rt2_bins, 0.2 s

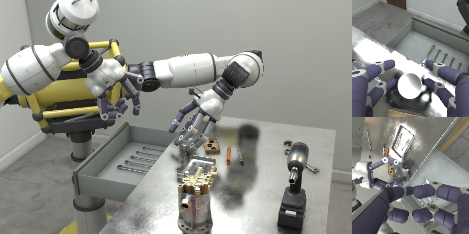R 513 229 354, -5 56 -83, 7 -83 -56, 0, tips 0 0 235, 29 18 173, -29 18 174, -29 -18 174. L 493 415 201, 0 -67 -74, -100 0 0, 85, tips 29 55 234, 29 -55 234, -29 -55 234, -29 55 234. Camera 2104 71 1045, -89 18 -41, 21 98 -3

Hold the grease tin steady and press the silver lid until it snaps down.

0 128 128 128 128 128 128 255 128 128 128 128 128 128 128 128 128 128 128 128 127 133 129 128 128 128 169 128 121 128 128 135 128 128 135 128 128 121 128
